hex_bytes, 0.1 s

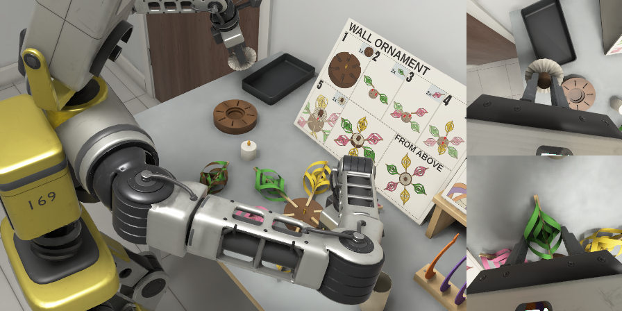R 230 952 719, 1 100 0, -78 1 -62, 63. L 23 842 1246, 28 93 25, 25 18 -95, 25. Base. Camera 974, 0 70 72, 100 0 0

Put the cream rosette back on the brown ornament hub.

80080080080080080079B800800800800800800FF2800800800
